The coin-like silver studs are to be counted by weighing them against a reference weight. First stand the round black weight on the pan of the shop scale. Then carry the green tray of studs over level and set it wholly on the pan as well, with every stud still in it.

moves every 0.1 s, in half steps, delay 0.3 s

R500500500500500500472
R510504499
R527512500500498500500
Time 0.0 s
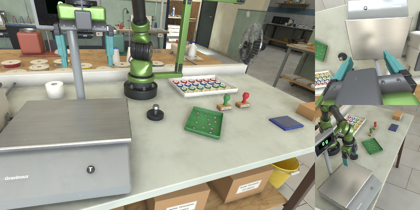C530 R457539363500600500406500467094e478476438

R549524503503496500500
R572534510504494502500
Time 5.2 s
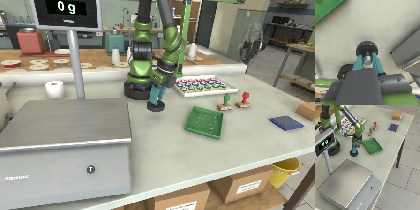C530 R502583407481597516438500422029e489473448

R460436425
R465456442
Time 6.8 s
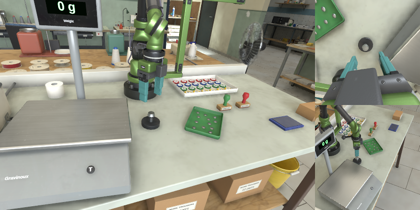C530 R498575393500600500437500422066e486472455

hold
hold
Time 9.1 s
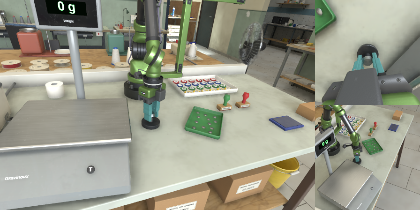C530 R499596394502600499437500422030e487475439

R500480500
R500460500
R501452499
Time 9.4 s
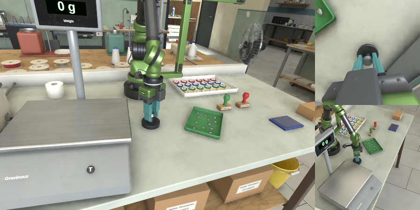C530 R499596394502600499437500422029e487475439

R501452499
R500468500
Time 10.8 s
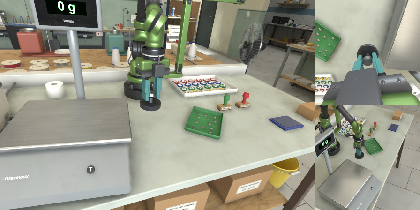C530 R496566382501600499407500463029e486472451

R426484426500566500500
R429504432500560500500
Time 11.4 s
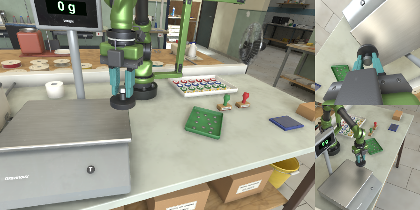C530 R476558361500600498404500529029e483476437

R489538488497508500500
R500532497499502501500
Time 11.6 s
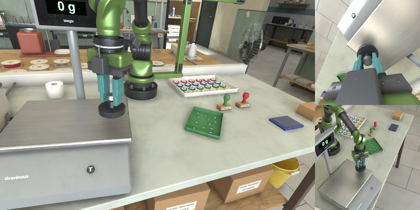C530 R471561355499600498410500544029e482479431

R501520499
hold
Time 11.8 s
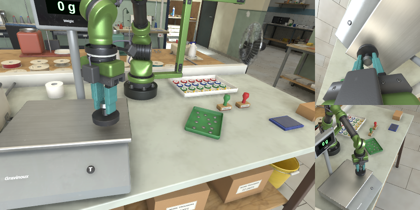C530 R468566353499600498414501550029e481481426

R501500501
hold
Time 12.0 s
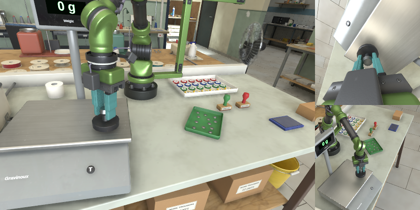C530 R468569353499600498414500551029e481481425

hold
R500502500501500499525
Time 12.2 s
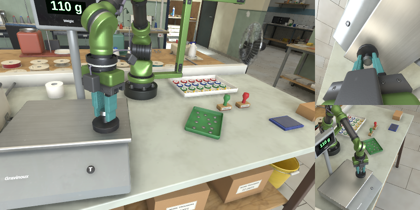C530 R468570353499600497414500551029e481482425

hold
hold
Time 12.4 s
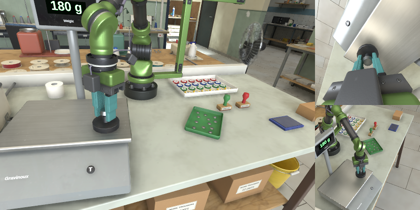C530 R468570353499600497414500551029e481482425

hold
hold
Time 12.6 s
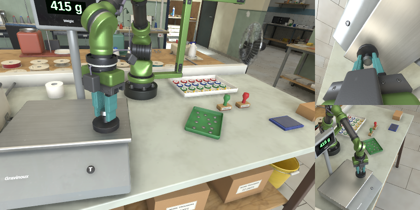C530 R468570353499600498414500551029e481482425

hold
R501496501
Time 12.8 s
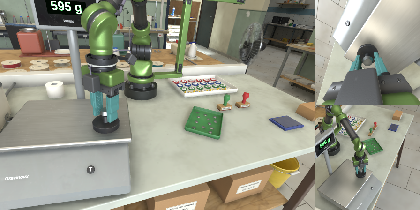C530 R468570353499600498414500551054e481482424

R501478501
R501458501
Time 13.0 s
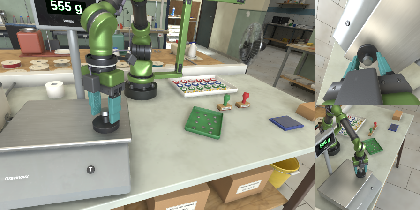C530 R468570353499600498414500551054e481482424

R500450500
R500452500
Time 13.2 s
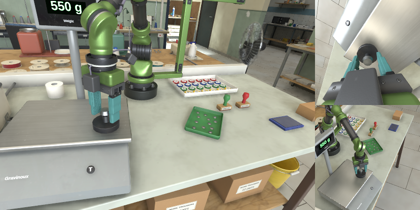C530 R468568353499600498414500551054e481481425

R500470500
hold
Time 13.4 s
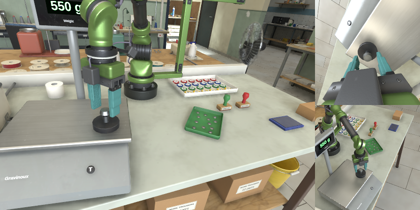C530 R468564353499600498414500551054e481481426

hold
hold
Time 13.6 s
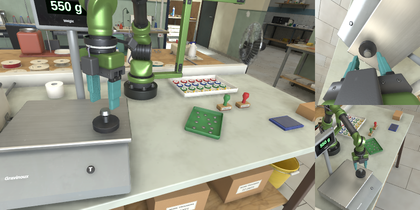C530 R468559353499600498414500551054e481480428

hold
R517494503499504501462
R537490507499510501500
R558486509497520503500
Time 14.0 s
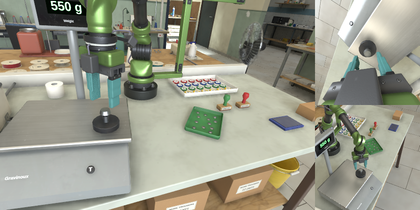C530 R468559353499600498414500551054e481480428

R576488514497530503500
R586494516497536503500
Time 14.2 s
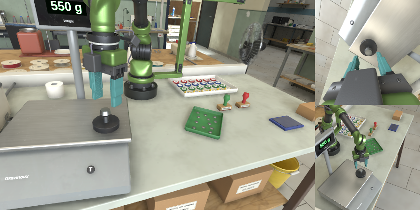C530 R471558353499600497415500553054e482480429

R589502516497540503500
R589508516496542504500
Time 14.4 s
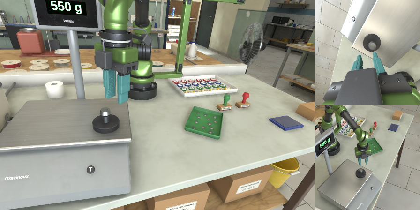C530 R480556355497600496422500563019e486478432

R587514520496542504500
R586520522495540507500
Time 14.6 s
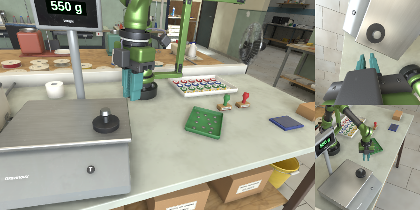C530 R487556356496600496429500571016e487477433

R587524523495538507500
R585530524495540510500
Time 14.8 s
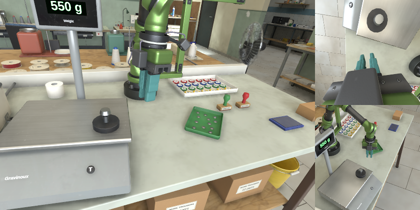C530 R497557358493600495441500581016e490477435

R582536527497542511500
R582542533497544511500
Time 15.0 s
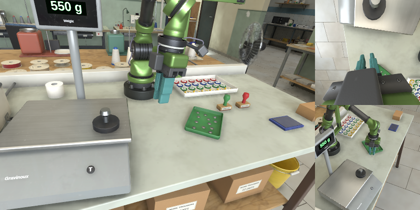C530 R507559361489599495454500589016e493477435

R584550534497548511500
R586556537498550513500e559532470
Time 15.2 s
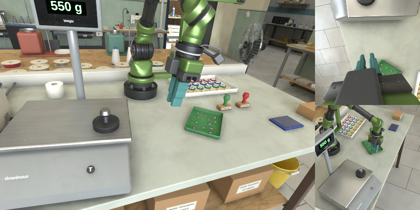C530 R516563364485599495468500595016e497478435

R588558539499552514500
R581556537501548513500
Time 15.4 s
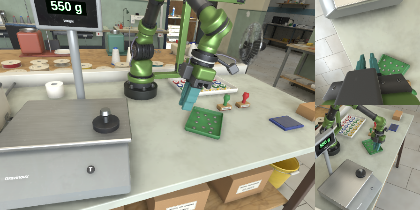C530 R525568367479598497484500599016e502480433

R569550534502540511500
R554544526503532509500
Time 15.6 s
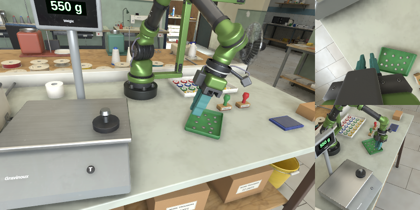C530 R537576372472596502509500600016e513486428

R543538520501526507500
R528528512501516504500
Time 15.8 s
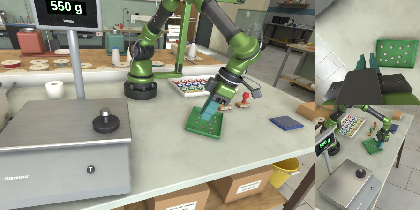C530 R543580375470595506521500598016e517488427

R515518508500508500500
R506510503
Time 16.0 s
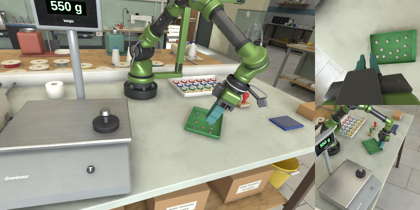C530 R549585378467594511532500595016e522493425

hold
R499500499500500500500
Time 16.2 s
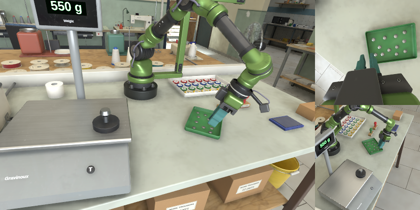C530 R552588379467593513537500593016e526497423

hold
hold
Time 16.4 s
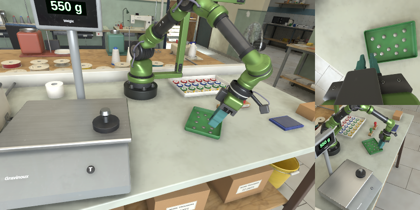C530 R552588380467593513537500593016e526497423

hold
R499518501
R494538503500498500500
R494546503
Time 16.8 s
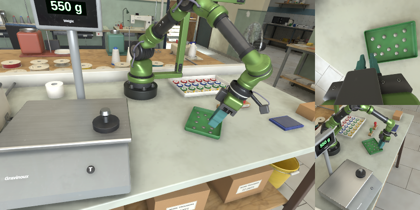C530 R552588379467593513537500593016e526497423

R499544501
R500536500
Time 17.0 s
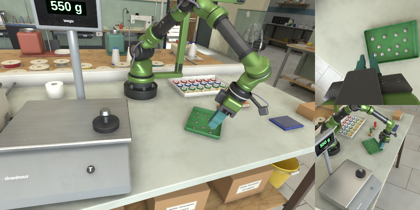C530 R551591380467593513537500593016e526497423

R500524500
R500512500
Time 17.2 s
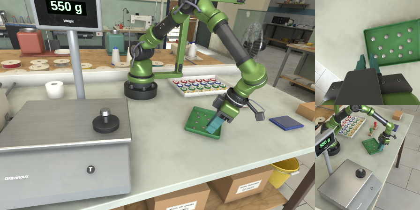C530 R551597380467593513537500593016e528500421

hold
R500500500
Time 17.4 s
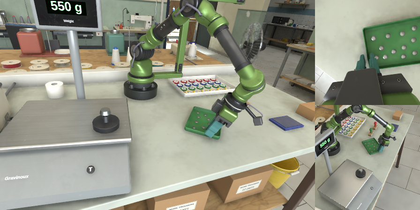C530 R551600380467593513537500593016e529501421

hold
hold
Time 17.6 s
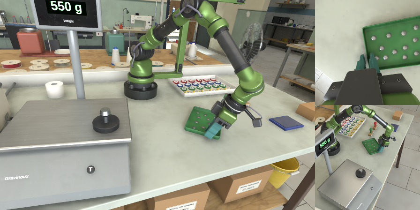C530 R551601380467593513537500593016e529501420

R500500500500500500484
hold
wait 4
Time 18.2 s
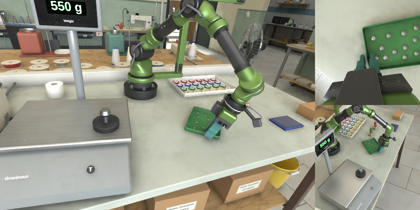C530 R551601380467593513537500593011e529501420

R500490500
R500470500
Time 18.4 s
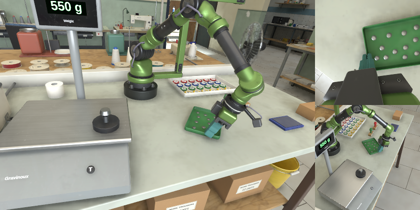C530 R551601380467593513537500593003e529501420

R500456500
R500454500
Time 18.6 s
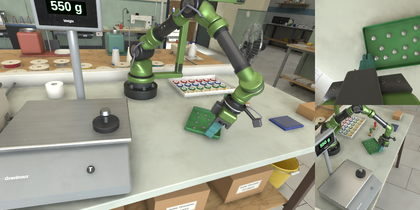C530 R551600380467593513537500593003e529501421

R500462500
hold
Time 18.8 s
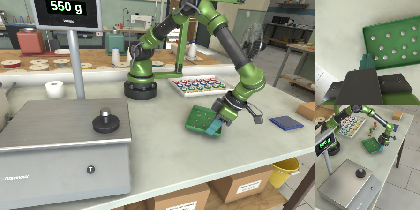C530 R551597380467594512537501593003e528500421

hold
hold
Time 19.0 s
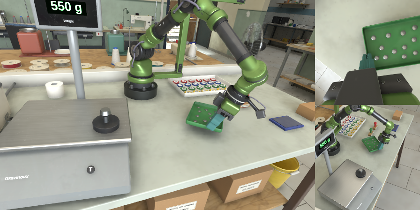C530 R551591380467594512537501593003e527497423

hold
R490490495503498500500
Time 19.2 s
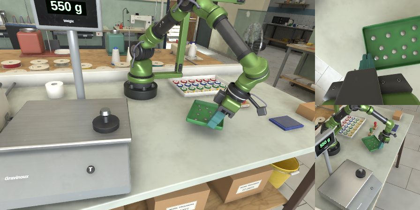C530 R551591380467594512537501593003e526497423

R479480489
R463468480501496499500
R449458471500492500500
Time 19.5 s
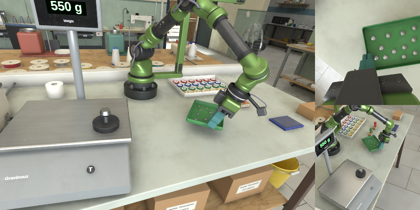C530 R550590379467593513536500593003e526497423

R435446465501488501500
R425440463501486501500
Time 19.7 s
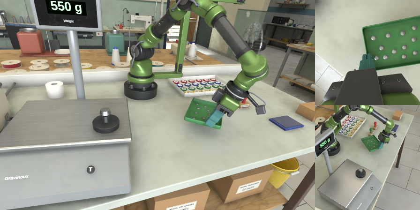C530 R548588378467593513535500594003e525496423

R421436464500484500500
R421436464500484500500e450470508
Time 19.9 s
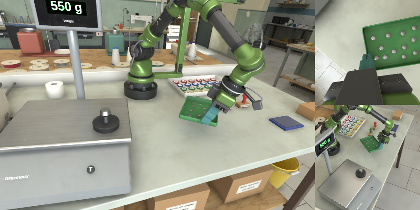C530 R541583375466594511532500595003e522493424

R421436462501484501500
R419440460501484501500
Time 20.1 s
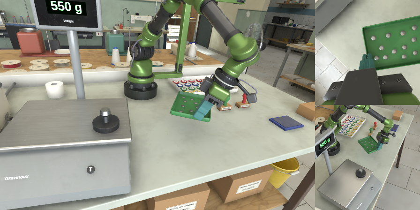C530 R533576370466593509526500597003e517490425

R420444457500486500500
R418446456500488500500
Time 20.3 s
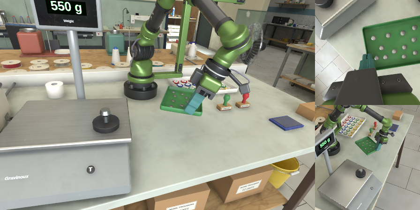C530 R522567365465593506518500598003e509485426

R415452453501488501500
R413460450501488501500
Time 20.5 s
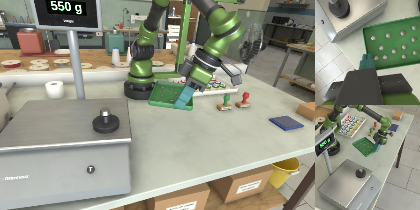C530 R515563362465593505514500599003e507484427

R410470450500486500500
R408476451500484500500
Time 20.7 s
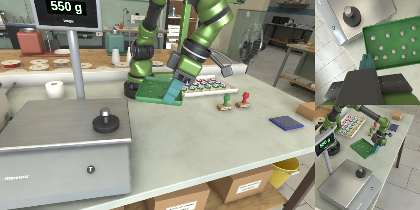C530 R506557357465593503509500600003e504483427

R405482454500484500500
R402488460501486501500
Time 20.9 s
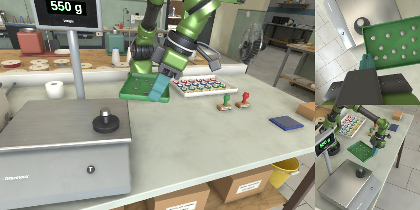C530 R496553351464593501504500600003e501483425

R399494465501486501500
R398502472500488500500
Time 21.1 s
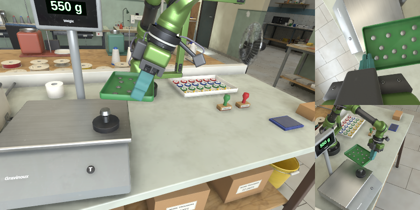C530 R486551346465593499498500600003e498484424

R397514483500490500500
R401528491501490501500
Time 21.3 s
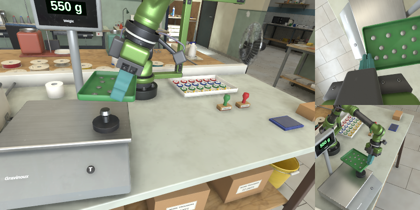C530 R475550342464593498493500600003e495485421

R415546497501492501500
R435560500500494500500
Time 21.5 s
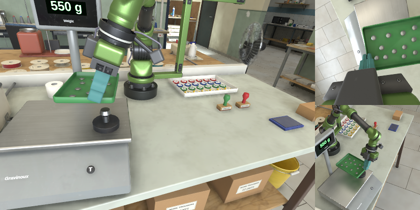C530 R464550339465594495488500599003e491485419

R459566503
R480564502
